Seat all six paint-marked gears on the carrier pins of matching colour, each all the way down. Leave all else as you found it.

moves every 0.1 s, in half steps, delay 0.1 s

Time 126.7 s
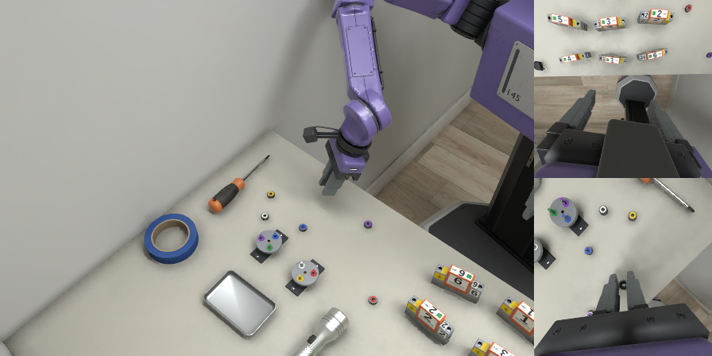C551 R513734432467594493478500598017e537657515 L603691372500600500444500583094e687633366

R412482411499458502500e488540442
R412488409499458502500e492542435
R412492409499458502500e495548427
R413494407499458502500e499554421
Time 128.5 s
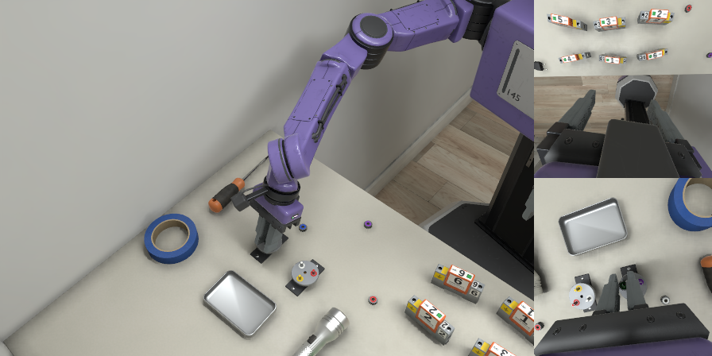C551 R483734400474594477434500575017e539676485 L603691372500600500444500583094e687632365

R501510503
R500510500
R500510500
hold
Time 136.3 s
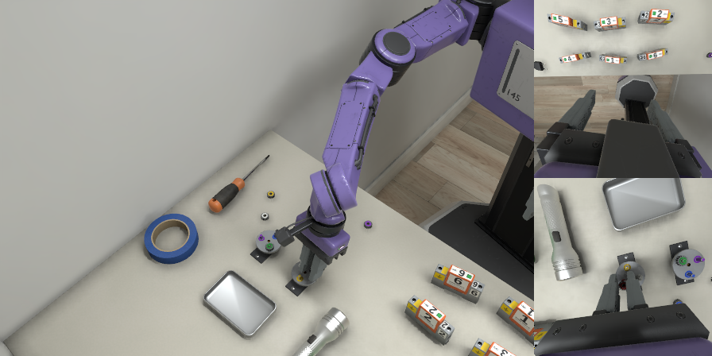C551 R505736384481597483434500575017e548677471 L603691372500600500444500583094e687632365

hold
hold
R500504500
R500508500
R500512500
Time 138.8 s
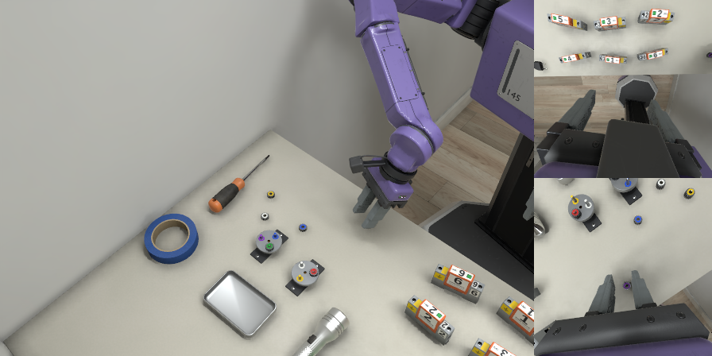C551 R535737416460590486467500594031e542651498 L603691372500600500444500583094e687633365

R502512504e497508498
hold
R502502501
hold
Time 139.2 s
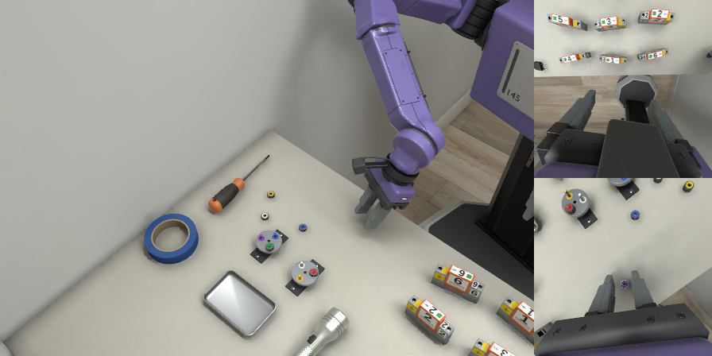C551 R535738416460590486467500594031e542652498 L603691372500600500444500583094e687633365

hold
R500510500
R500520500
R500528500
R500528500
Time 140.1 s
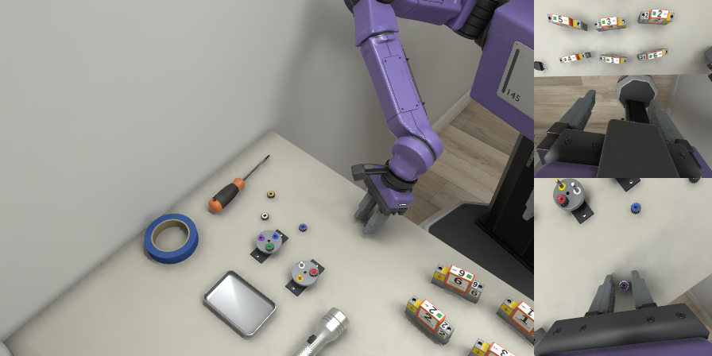C551 R535743416460590486467500594031e542654496 L603691372500600500444500583094e687633366

hold
R500500500501500498469
hold
hold
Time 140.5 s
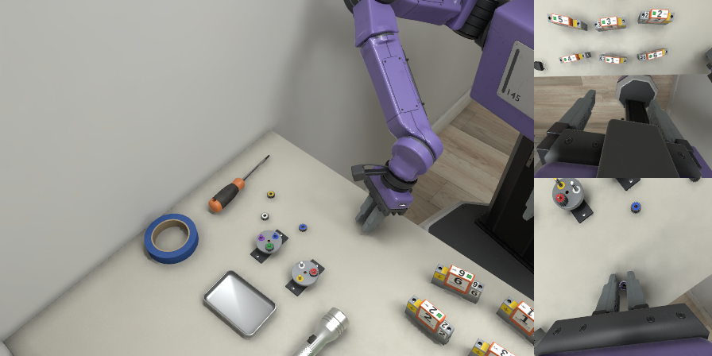C551 R535743416460591486467500594017e541654496 L603691372500600500444500583094e687633366

hold
R500498500
R500486500
R498472499
R481456497500504500500
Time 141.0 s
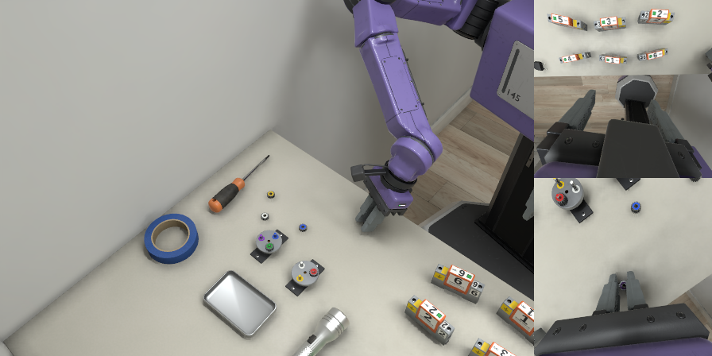C551 R535742416460591487467500594017e542654496 L603691372500600500444500583094e687633366

R458448494500508500500e500490514
R427450490500516500500e496500509
R402460488500520500500e493510503
R386470485499524502500e494518491
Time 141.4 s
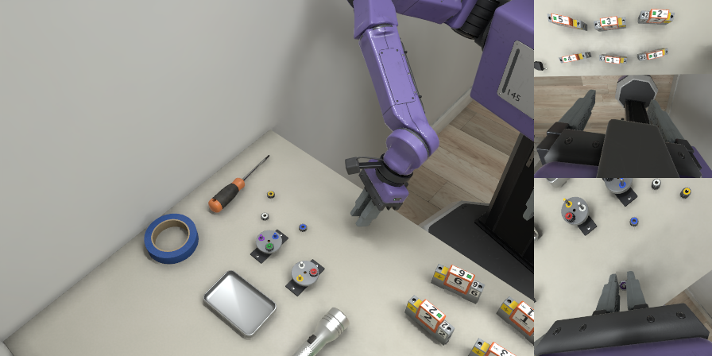C551 R529735415460591488471500596017e541653498 L603691372500600500444500583094e687632365

R377478484499524502500
R375482483499524502500
R372486483499524502500
R372490483499524502500
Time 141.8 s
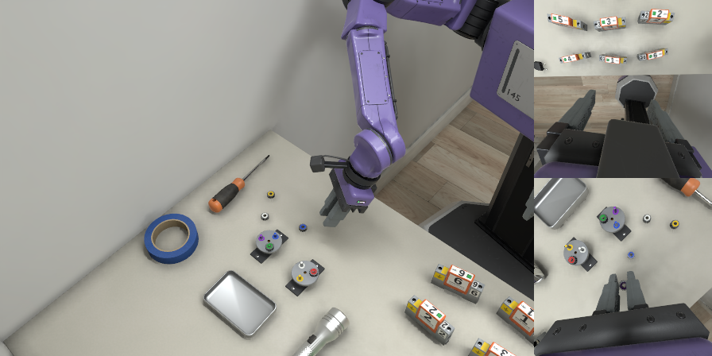C551 R511732412459591494484500599017e541656494 L603691372500600500444500583094e687632365

R372494483499526502500e500550450
R377498484499524502500
R381500484501524503500
R396504487501520503500
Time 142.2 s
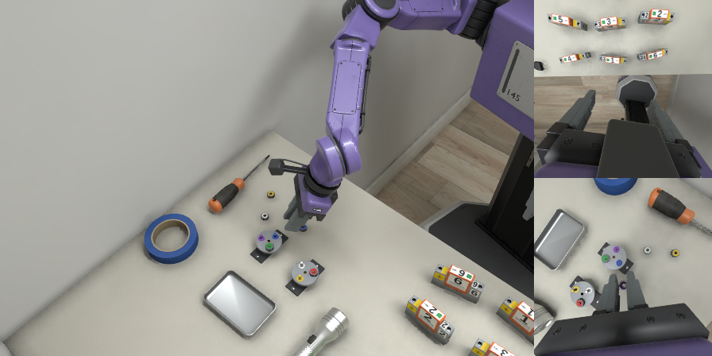C551 R491731410459591499497500600017e541664486 L603691372500600500444500583094e687633366

R414508489501516503500
R445514493499510502500
R469518496499506502500
hold
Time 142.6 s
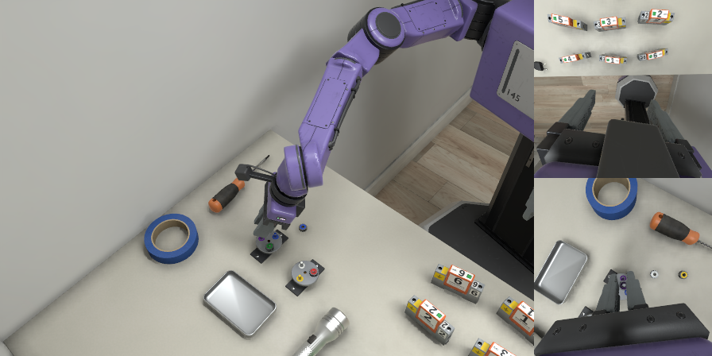C551 R479732408459591503505499600017e544672478 L603691371500600500444500583094e687633366

R497508501
R500504500
hold
hold
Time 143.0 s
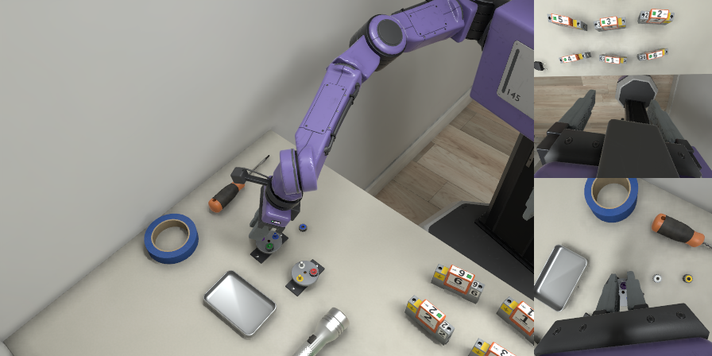C551 R478734408458591503506500600017e544673478 L603691372500600500444500583094e687633366

hold
R500504500
R500506500
R500510500
R500510500
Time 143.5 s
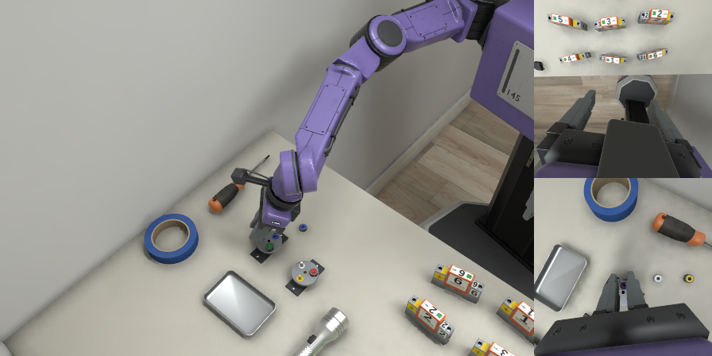C551 R478734408458591503506500600017e544673477 L603691372500600500444500583094e687633366

R502510501
R502510501
hold
R500506500
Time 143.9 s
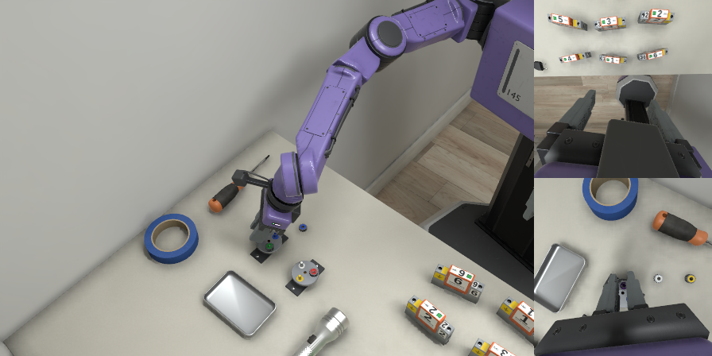C551 R478736408458591503506500600017e544673477 L603691372500600500444500583094e687633366

hold
hold
hold
R500504500
R500508500
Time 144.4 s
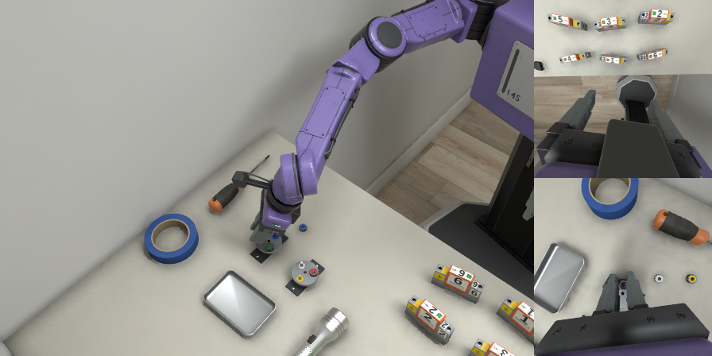C551 R478736408458591503506500600017e544674477 L603691372500600500444500583094e687633366

R500510500
R500510500
R500508500
R500506500500500500510
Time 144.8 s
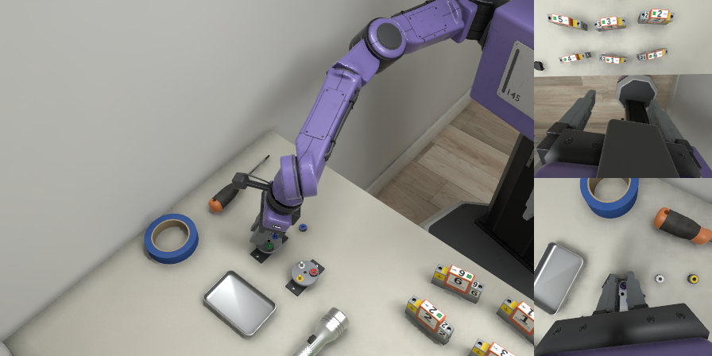C551 R478738408458591503506500600017e544674477 L603691372500600500444500583094e687633366

R500504500500500500504
R500500500
R500480500
R499462504500498500510
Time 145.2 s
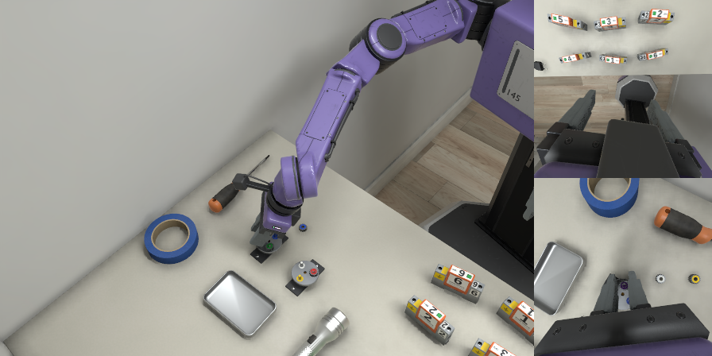C551 R478738408458591503506500600021e544674477 L603691372500600500444500583094e687633366

R502454523499490497500
R505462547500480493500e468458577
R506482571500468488500e457462606
R507500584500462486500e457472620
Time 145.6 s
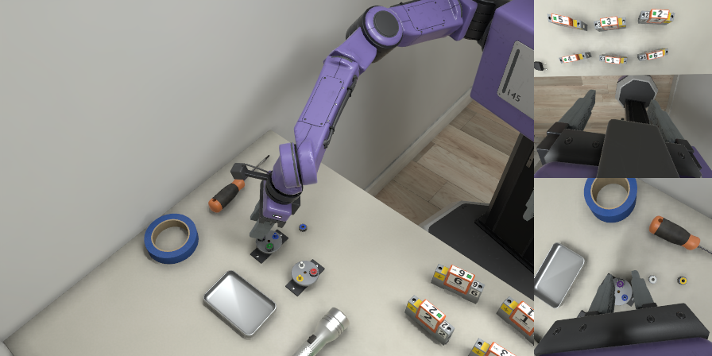C551 R479732412460592500498500600031e540669485 L603691371500600500444500583094e687633365

R506520578500464488500e465488608
R509534563499472490500e472502582
R507538540502482494500e483512551
R505534522
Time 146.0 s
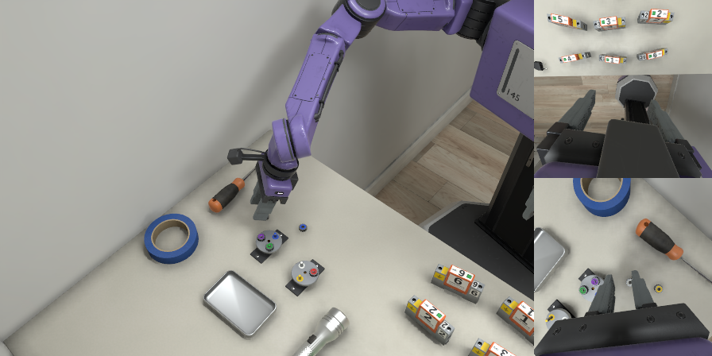C551 R479735423465594493482500598031e536667500 L603691372500600500444500583094e687632365

R502522508
hold
hold
R500502500
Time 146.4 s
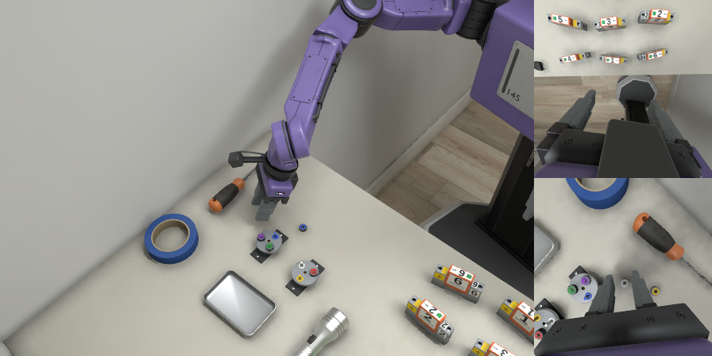C551 R480738424466594494480500598031e535669501 L603691372500600500444500583094e687632365

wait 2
R500510500
R502520501498500499500
R502528501
R502530501
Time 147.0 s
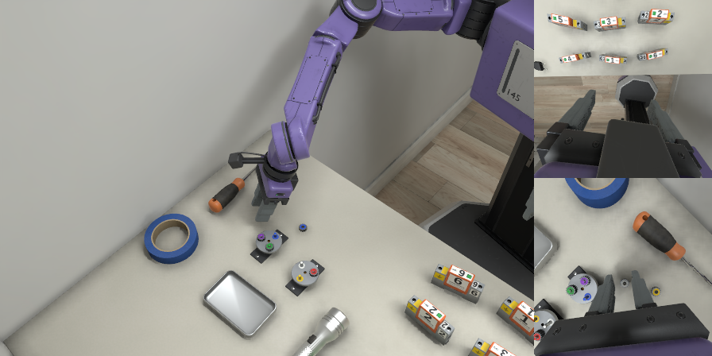C551 R480740424466594493480500598031e535669501 L603691372500600500444500583094e687632365

R500522500
R500514500
hold
hold
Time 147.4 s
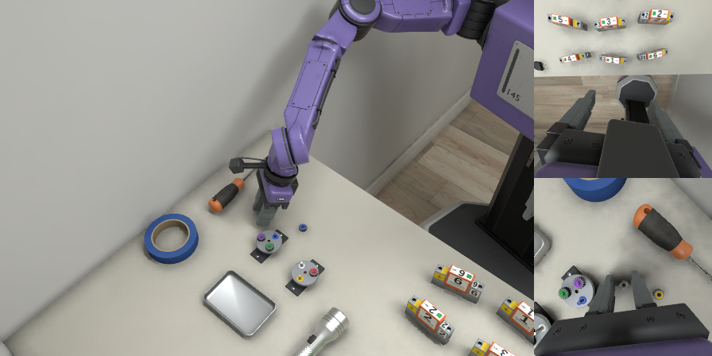C551 R480743424467594493480500598031e535671500 L603691372500600500444500583094e687632365

hold
R500500500500500500469
hold
hold
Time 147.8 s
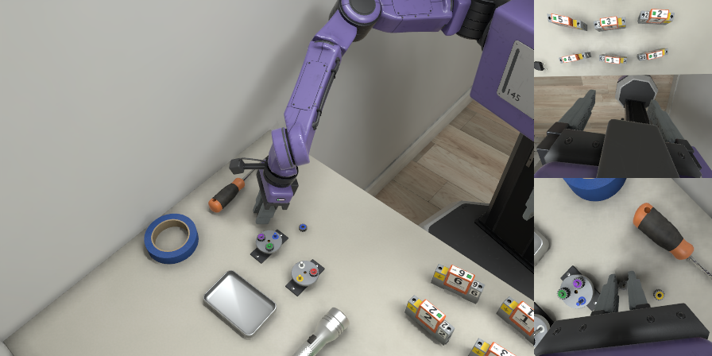C551 R480743424467594493480500598017e535671500 L603691372500600500444500583094e687632365

R500500500
R500492500
R500480500
R504462491
R513446477
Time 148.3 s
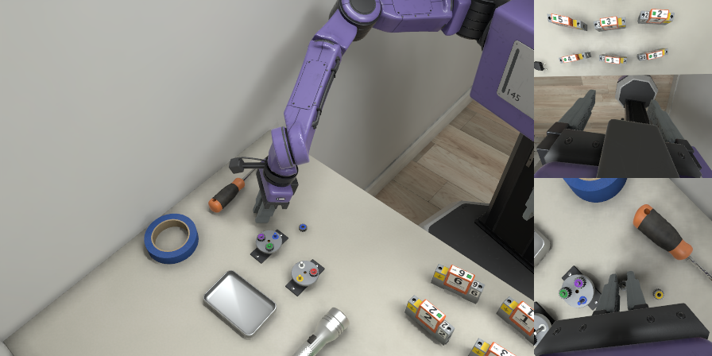C551 R480741424467594493480500598017e535670501 L603691372500600500444500583094e687632365

R526438453
R542444425
R551454404e527492422
R560468391e533504409
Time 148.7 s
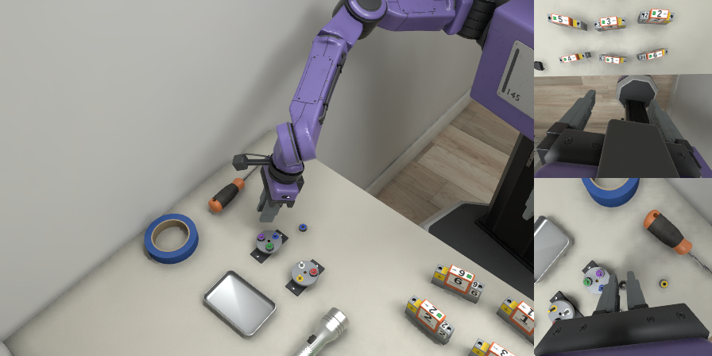C551 R485733415467594493480500598017e538666494 L603691372500600500444500583094e687632365

R562480388e538514405
R563490386
R558498397
R551508411
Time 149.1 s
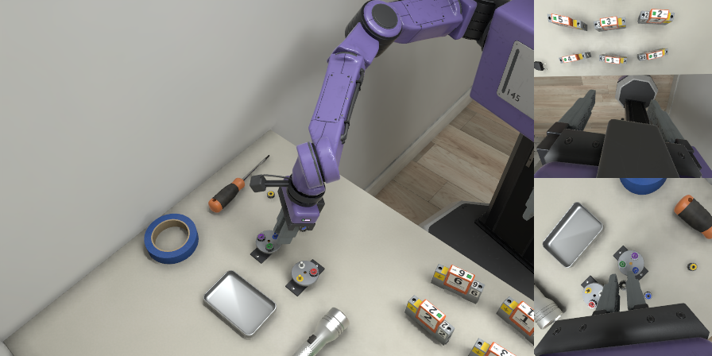C551 R494730398467594493480500598017e544669479 L603691372500600500444500583094e687632366

R537514436
R521520461
R509518482
R502514494
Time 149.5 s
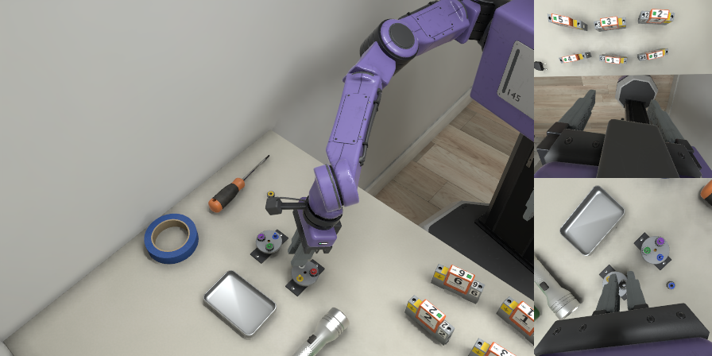C551 R498733390467594493480500598017e549672471 L603691372500600500444500583094e687632366

hold
hold
hold
hold
R500502500
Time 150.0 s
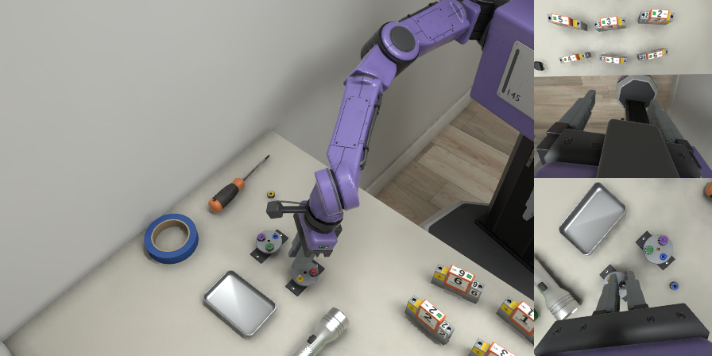C551 R498734390467594493480500598017e549673471 L603691372500600500444500583094e687633366

R500506500
R500508500
R500510500
R500510500
R502510501
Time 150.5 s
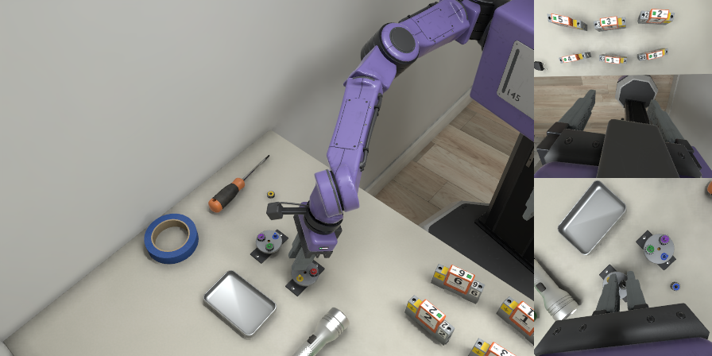C551 R498735390467594493480500598017e549673471 L603691372500600500444500583094e687633365

hold
hold
R500502500
hold
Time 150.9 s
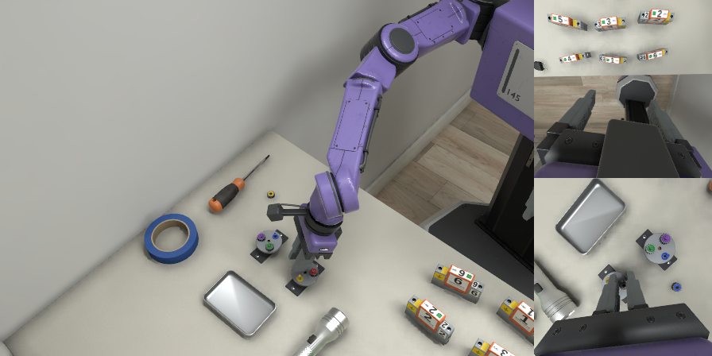C551 R498736390467594493480500598017e549673471 L603691372500600500444500583094e687633365

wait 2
R500504500
R500508500
R500512500
R500512500
hold
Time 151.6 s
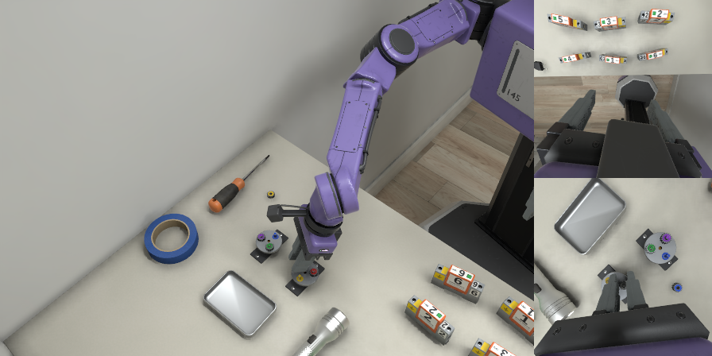C551 R498737390467594493480500598017e549674471 L603691372500600500444500583094e687633366

R500506500500500500510
R500504500500500500504
R500498500
R499480502
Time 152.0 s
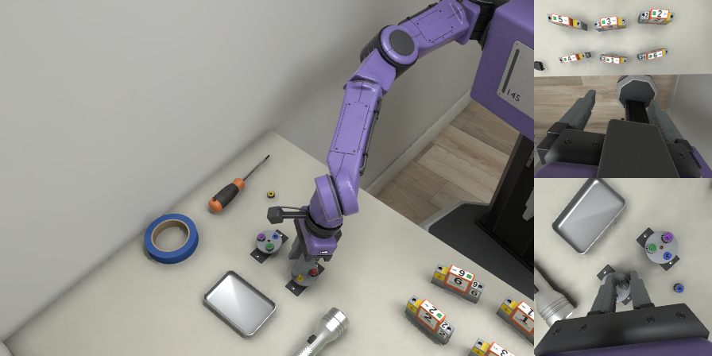C551 R498738390467594493480500598021e549674470 L603691372500600500444500583094e687633366

R499460504500498500510
R501456524500496507500e478462541
R504462548497492515500
R505478575495490523500
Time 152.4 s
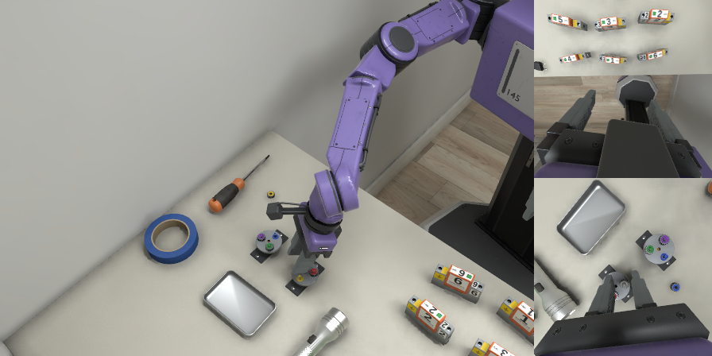C551 R499733391465594493479500598031e547670475 L603691371500600500444500583094e687633365

R507490595492486526500
R508502604491486528500
R511510603492484526500
R512518587495488523500
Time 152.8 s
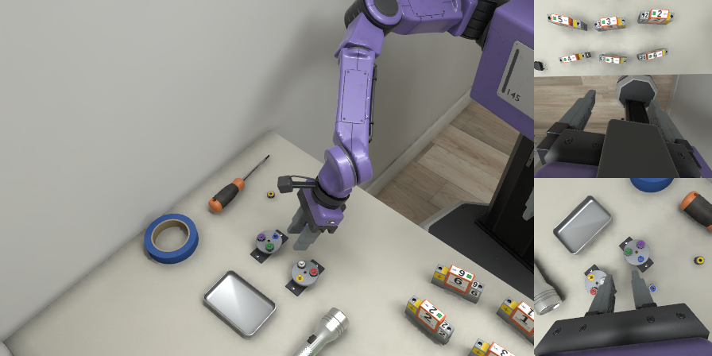C551 R499732405453587486473500596031e540659493 L603691372500600500444500583094e687633365

R511526567496490517500e485486569
R506530542498494511500
R502530523
R501522510
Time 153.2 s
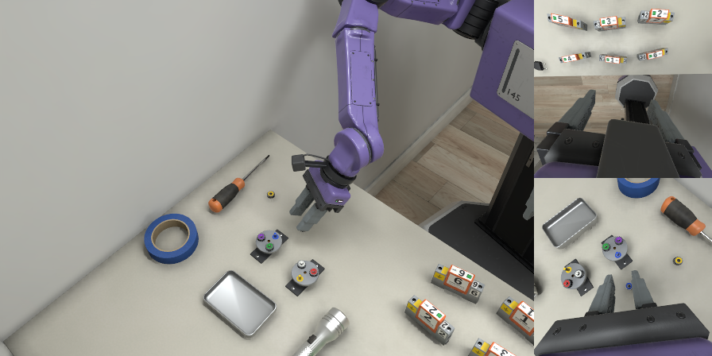C551 R500735415446582481468500595031e538657502 L603691372500600500444500583094e687632365

hold
hold
hold
hold
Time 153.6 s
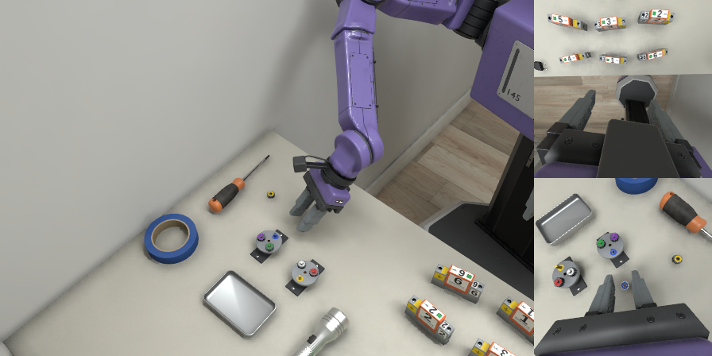C551 R500737416446582481467500595031e538658502 L603691372500600500444500583094e687632365

R500510500
R501522498
R501530498
R500530500
R500522500
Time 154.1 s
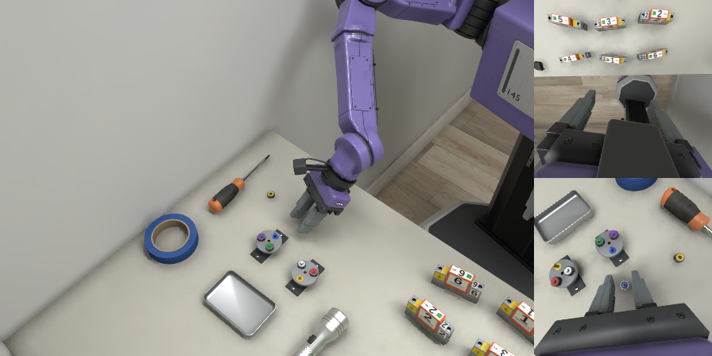C551 R501740415446582481467500595031e538659501 L603691372500600500444500583094e687632365

R499514502
hold
R500502500
hold
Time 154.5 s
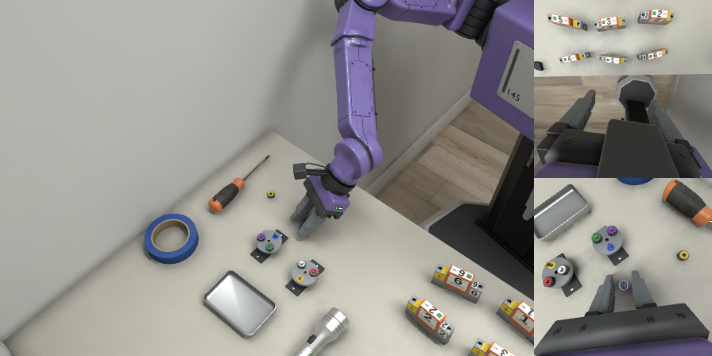C551 R500743416446582482467500595031e538660500 L603691372500600500444500583094e687632365

R500500500500500500469
hold
hold
hold
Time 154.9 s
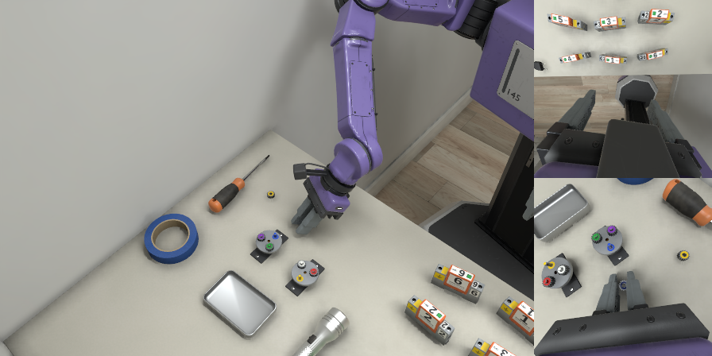C551 R500743416446582482467500595017e538660500 L603691372500600500444500583094e687632365

R500498500
R500486500
R498472499500498500500
R485456490500492500500
R467448481500482500500e496500517
R444450468500472500500e491516513
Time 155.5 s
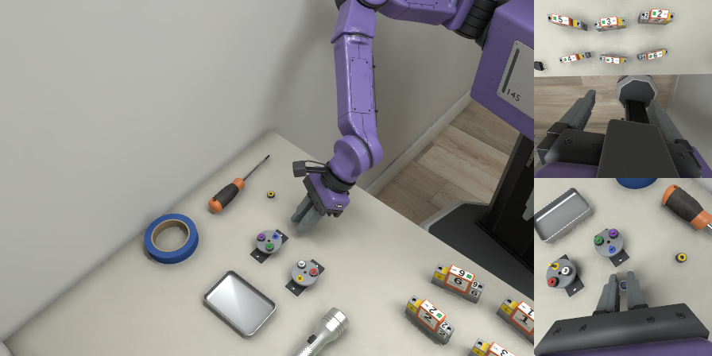C551 R500739415446582481466500594017e538658501 L603691372500600500444500583094e687632365

R430456461500466500500
R428468460499464502500
R438478464497468501500
R458494477497478501500
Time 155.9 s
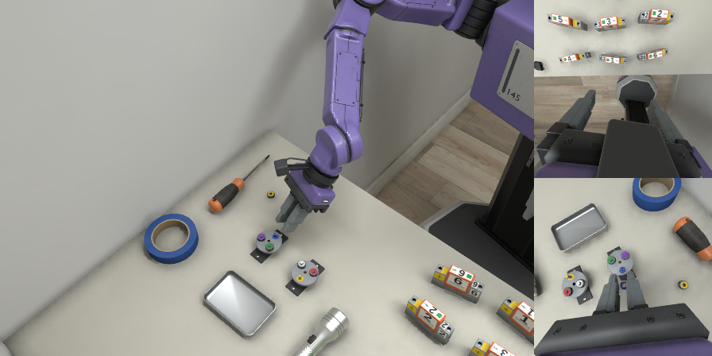C551 R490732409450582472451499587017e537662502 L603691372500600500444500583094e687632365

R477506487
R491510496
hold
hold
